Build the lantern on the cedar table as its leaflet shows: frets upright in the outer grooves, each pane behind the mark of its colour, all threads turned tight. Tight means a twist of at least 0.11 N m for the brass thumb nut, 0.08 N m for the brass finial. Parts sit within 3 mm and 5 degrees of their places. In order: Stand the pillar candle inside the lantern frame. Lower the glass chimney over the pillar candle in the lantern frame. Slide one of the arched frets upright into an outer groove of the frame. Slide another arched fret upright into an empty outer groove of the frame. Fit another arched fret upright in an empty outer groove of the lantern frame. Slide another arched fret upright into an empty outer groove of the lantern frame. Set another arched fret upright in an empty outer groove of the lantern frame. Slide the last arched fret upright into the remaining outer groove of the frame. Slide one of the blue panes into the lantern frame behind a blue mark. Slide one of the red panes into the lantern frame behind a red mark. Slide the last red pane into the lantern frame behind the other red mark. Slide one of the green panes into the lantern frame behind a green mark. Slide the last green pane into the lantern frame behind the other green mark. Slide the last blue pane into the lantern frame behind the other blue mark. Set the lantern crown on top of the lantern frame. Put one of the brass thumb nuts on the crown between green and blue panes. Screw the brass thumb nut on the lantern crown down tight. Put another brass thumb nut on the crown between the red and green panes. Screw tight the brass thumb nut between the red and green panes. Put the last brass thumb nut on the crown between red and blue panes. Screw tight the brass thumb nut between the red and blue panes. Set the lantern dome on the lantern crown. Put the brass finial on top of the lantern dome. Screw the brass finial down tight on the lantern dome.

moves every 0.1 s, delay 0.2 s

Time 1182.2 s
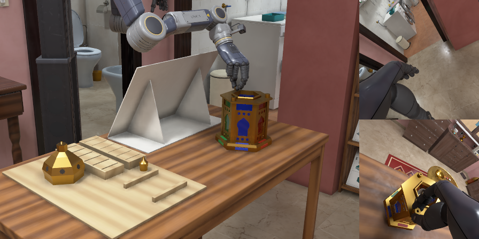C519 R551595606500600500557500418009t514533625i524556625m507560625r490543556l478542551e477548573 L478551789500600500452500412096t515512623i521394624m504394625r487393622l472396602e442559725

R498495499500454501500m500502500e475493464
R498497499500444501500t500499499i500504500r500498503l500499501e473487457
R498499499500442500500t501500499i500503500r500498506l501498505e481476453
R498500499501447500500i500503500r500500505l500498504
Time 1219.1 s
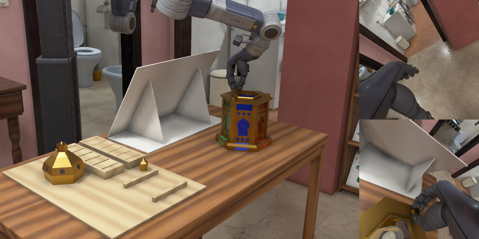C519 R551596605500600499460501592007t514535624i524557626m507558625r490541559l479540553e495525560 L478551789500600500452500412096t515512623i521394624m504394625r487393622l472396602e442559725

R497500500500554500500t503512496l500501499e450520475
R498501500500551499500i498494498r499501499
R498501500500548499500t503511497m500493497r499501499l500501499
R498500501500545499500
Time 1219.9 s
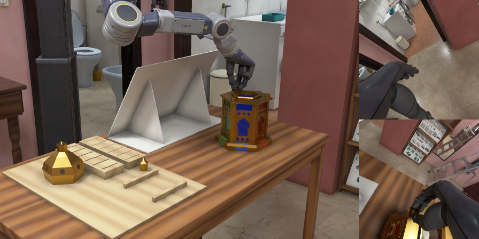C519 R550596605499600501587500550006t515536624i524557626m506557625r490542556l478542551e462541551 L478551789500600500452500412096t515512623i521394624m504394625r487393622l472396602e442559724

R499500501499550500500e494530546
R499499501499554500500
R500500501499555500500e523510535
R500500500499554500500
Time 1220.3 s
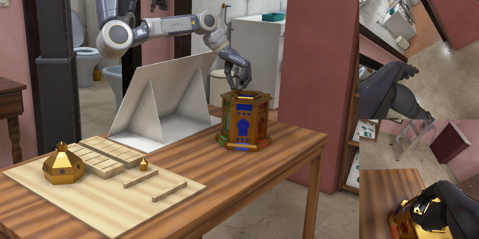C519 R550596605500600502598501478006t515536624i524557626m506557625r490542556l478542551e457554569 L478551789500600500452500412096t515512623i521394624m504394625r487393622l472396602e442559725

R500499500498547500500
R500499500498537500500
R499499500499521500500
hold
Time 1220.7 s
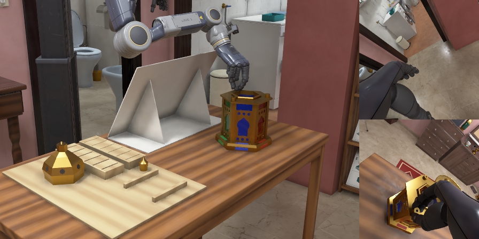C519 R550596605500600501561501421006t515535624i524557626m506557625r490542556l478542551e471553579 L478551789500600500452500412096t515512623i521394624m504394625r487393622l472396602e442559724

hold
Rm500495498r500501499
R500499500t501506498i499497499m500498499r500501500
R500499500500498500500t500499500i500501500m500501500r500499500e503498497
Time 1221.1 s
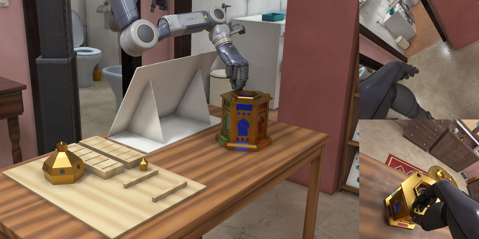C519 R550596605500600501556500417006t515536624i524557626m506557625r490542556l478542551e472553580 L478551789500600500452500412096t515512623i521394624m504394625r487393622l472396602e442559725

R500496500500491500500t500498500i500502500m500502500r500499500e497499493
R499494500500482500500t500497500i500503500m500503500e488502490
R498495499500465500500t500497500i500504500m500503500e473506485
R498496499500450500500t500497500e462506479
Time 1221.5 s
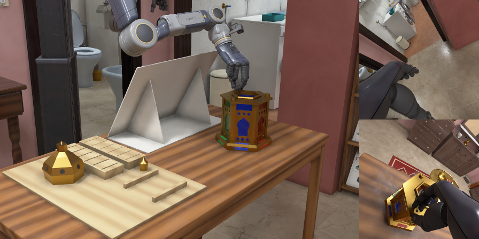C519 R551594606500600500567500426011t515533624i524559626m506560626r490542556l478542551e470553577 L478551789500600500452500412096t515512623i521394624m504394625r487393622l472396602e442559725

R498497499500443500500i500503500m500502500r500500502l500499501e465500474
R498499499500442500500r500499504
R498500498500446499500r500501505l501498505e495479458
R499500498501451500500r500499506l501499504
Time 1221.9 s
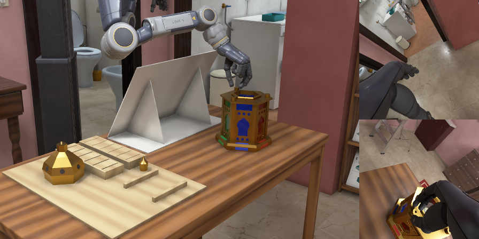C519 R550593606499600500600501497017t514531624i524563626m506562626r490541558l478541552e457553566 L478551789500600500452500412096t515512623i521394624m504394625r487393622l472396602e442559725

R498501498501453501500l501498504
R499500498501454500500r500498503l500499504
R499499498501455500500i500499500r500500502
R499499499500455500500r500500502
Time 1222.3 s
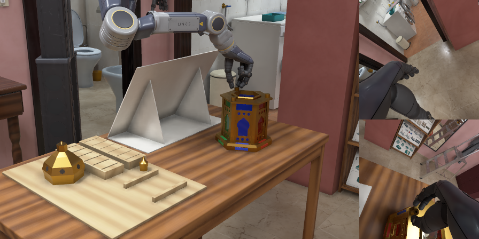C519 R550594605500600499577501563017t515531624i524563626m506563626r490540564l479539557e464539549 L478551789500600500452500412096t515512623i521394624m504394625r487393622l472396602e442559725

R500498500501454500500
R500498500501451501500r500500501
R500499500501446500500l501500501
R500499500500442500500
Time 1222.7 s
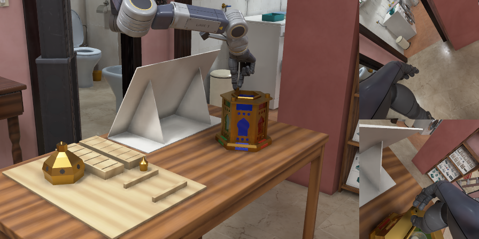C519 R550594605500600499519501598017t515530624i524562626m506563626r490540566l478539559e479531550 L478551789500600500452500412096t515512623i521394624m504394625r487393622l472396602e442559725

R500499501500441500500e555474541
R500499501500441500500
R499500500500442500500
R499502500500448500500
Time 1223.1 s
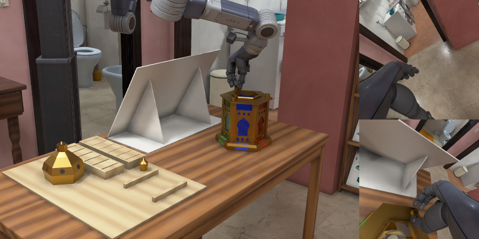C519 R550594605500600500437500577017t515530624i524562626m506563626r490540566l479539560e501521566 L478551789500600500452500412096t515512623i521394624m504394625r487393622l472396602e442559724

R499504500499460500500
R499504499499474500500
R498502498499488500500
hold
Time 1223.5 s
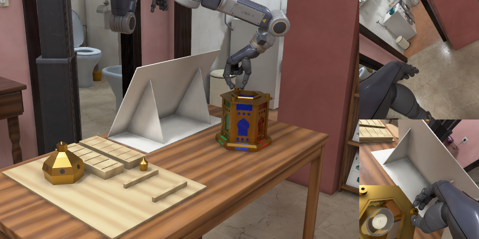C519 R551595605500600501404499527017t514531624i524562626m506563626r490540566l479539560e510517585 L478551790500600500452500412096t515512623i521394624m504394625r487393622l472396602e442559724

hold
hold
hold
Rt501504500i500496500m500496500
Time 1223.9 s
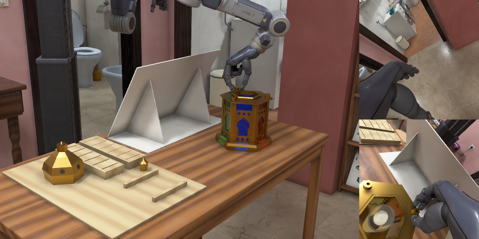C519 R550596605500600500403500525017t514531624i524562626m506563626r490540566l479539560e510517586 L478551789500600500452500412096t515512623i521394624m504394625r487393622l472396602e442559724

Rt501505500i500494500m500494500
Rt500505500i500494500
Rt500501500i500493500m500494500
Rt500503499i499497499m500498499
Rt501510497i499495498m500495497r500500498l500501498
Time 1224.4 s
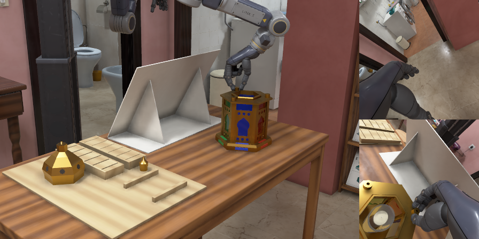C519 R550596605500600500403500525009t515533625i524558626m506558626r490540566l479539560e510517586 L478551789500600500452500412096t515512623i521394624m504394625r487393622l472396602e442559724

Rt502517494i498494496m500493495r500500497l500500497
Rt502519494i498492497m500492496l501500497
R499499499500502500500i498492497r500500497l501500497
R498499499500514500500r500500497
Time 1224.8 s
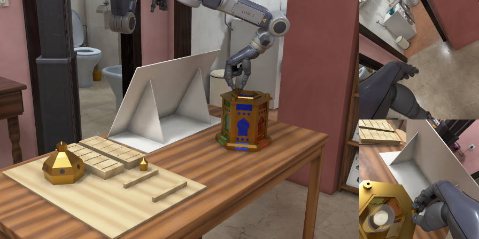C519 R551596605500600500403500525006t515535624i524556625m507557625r490540563l479539557e510517586 L478551789500600500452500412096t515512623i521394624m504394625r487393622l472396602e442559724

R498499499500529499500m499491496l500500498e492504471
R498500499500541499500r500500497l500500498
R497500499501549500500
R497500499501553500500r500501497l500501498e463519450
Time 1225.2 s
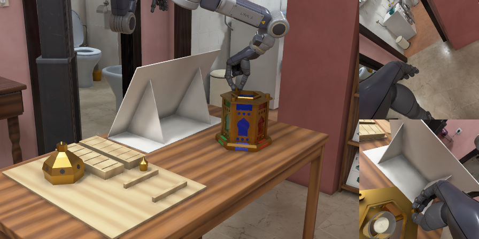C519 R551596605500600499420501559006t515536624i524556626m506557625r490540560l479539554e506519575 L478551789500600500452500412096t515512623i521394624m504394625r487393622l472396602e442559724

R498500499500554500500
R498500500500554500500e452521461
R498500500500554499500t503517494r500501498l500501499
R498501500500552499500
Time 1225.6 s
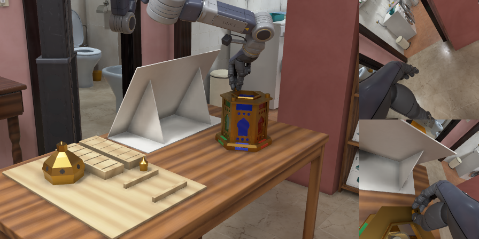C519 R550596605499600499487500599006t514536624i524556625m506557625r490541558l479540552e488528555 L478551789500600500452500412096t515512623i521394624m504394625r487393622l472396602e442559725

R498501500500550500500e458515485
R498500500500547500500t506517494r499501499l500501499
R499501500500543499500
R499501500500542499500t508516494m499487494r499501499
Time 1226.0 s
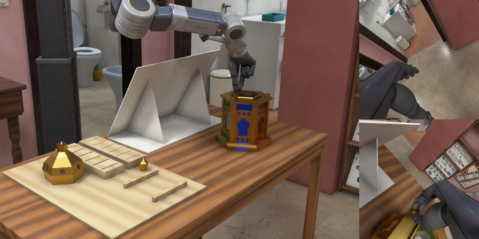C519 R550596605499600500558501582006t512536624i524555625m506559626r490542556l478541551e470535547 L478551789500600500452500412096t515512623i521394624m504394625r487393622l472396602e442559725

R499500500500543500500
R500500500500544500500
R500499500500548500500
R500499499499552500500
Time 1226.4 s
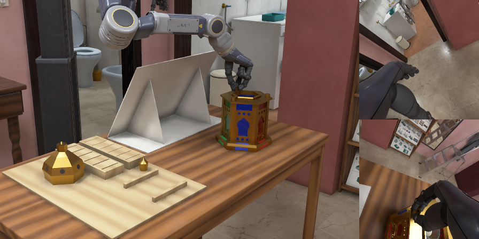C519 R550596606499600501595500532005t511536624i524553625m506559626r489543556l478542551e459545555 L478551789500600500452500412096t515512623i521394624m504394625r487393622l472396602e442559725

R500499499499549500500t511517495i499497499r500501500e506519540
R500499498499542500500
R499499497499528499500t506516495m500485493
hold
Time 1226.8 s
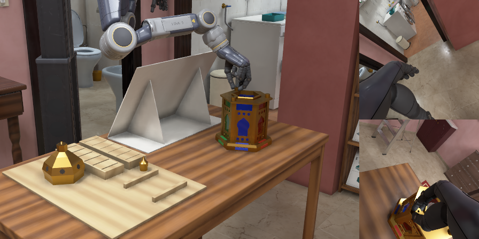C519 R550596606500600501593501463003t517537624i523550624m506561627r490543556l478542551e460555572 L478551790500600500452500412096t515512623i521394624m504394625r487393622l472396602e442559725

R498499496500503500500t499512495m499483492
Rt498512495i500501500m498485493
Rt498511496m498486494
Rt499505499m500494498
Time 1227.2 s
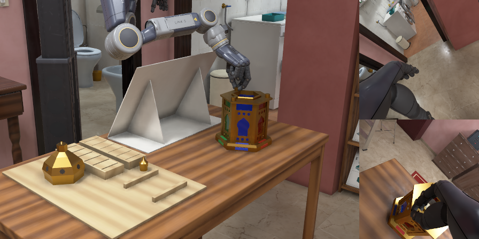C519 R551596606501600501589500454001t519539624i523551624m506560626r490543556l478542551e461555574 L478551790500600500452500412096t515512623i521394624m504394625r487393622l472396602e442559725

R498500496499499501500t501500500m501501500
R498498497499494501500t500498500i500501500m501502500
R498496497500488500500t500497500i500503500m501503500
R498495496500475500500t500496500i500504500m501503499e490496483
R498496498500460501500t498495500i500507500r500499502l500499501e490489471
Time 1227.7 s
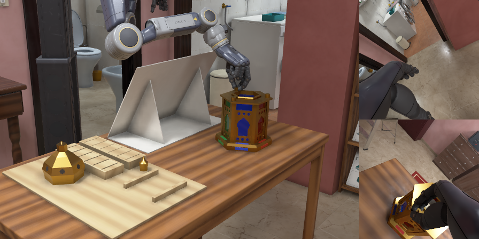C519 R551595606500600500591500459005t520537624i523553624m506562627r490543556l478542551e460555572 L478551790500600500452500412096t515512623i521394624m504394625r487393622l472396602e442559725

R498497499500452501500t497496500i500508501m500500499r500498506l501498505e496481461
R498499499501450500500t497497500r500499504l500499504
R498501499501452500500t497498500r500497504l501498504
R498502499501455500500r500498504l501498503
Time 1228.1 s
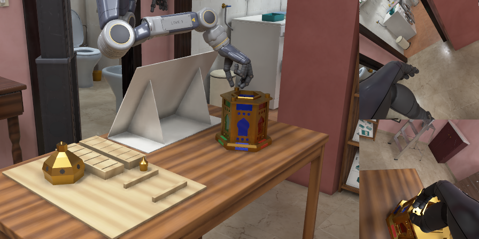C519 R550594605500600499599501516015t517532624i523561625m507564626r490542559l478540554e459547557 L478551789500600500452500412096t515512623i521394624m504394625r487393622l472396602e442559724

R499502499501460500500l501499503
R500503499501469499500m500499499
R500503500501479499500r500500502l500500501
Rl500500501
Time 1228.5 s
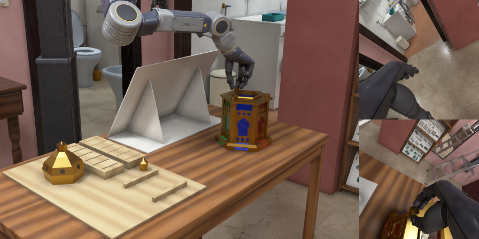C519 R550595605500600499571501571017t515531624i523562625m507564626r490539564l479538558e467536547 L478551789500600500452500412096t515512623i521394624m504394625r487393622l472396602e442559725

Rr500501502l500500501
hold
hold
Rt500504500i500497500m500496500
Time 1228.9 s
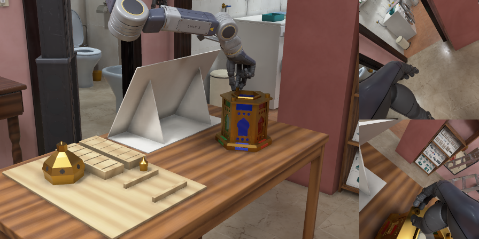C519 R550595605500600500561500579017t515531624i523562625m507563625r490540566l478539559e468535547 L478551789500600500452500412096t515512623i521394624m504394625r487393622l472396602e442559725

R499500500
Ri500496500m500496500
Rt500499500i500496500
Rm500501500
Ri500496500
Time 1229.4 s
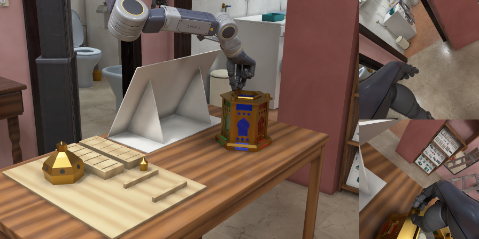C519 R550596605500600500561500579011t515533624i523559625m507560625r490540566l478539559e468535547 L478551789500600500452500412096t515512623i521394624m504394625r487393622l472396602e442559725

Rt500503499i500499499m500498499
Rt501510497i499497498m499495498r500500497l501501499
Rt501509498l501501497
Rt501510498i499496499m499495499r500500497
R499499499500507500500t500511497i499495499m500494498r500500497l501500497
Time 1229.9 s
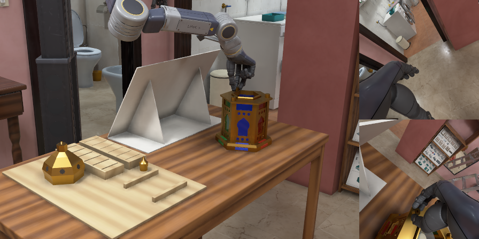C519 R550596605500600500561500579009t515534624i523557624m506559625r490540565l479539559e468535547 L478551789500600500452500412096t515512623i521394624m504394625r487393622l472396602e442559725

R499500499500521500500r500500497
R499501500500534500500t500512496i499494498m500492497l500500498
R499501500500541500500t501512496r500500497l500500498
R500500500500544500500t503514496i499494498m499490496l500500498
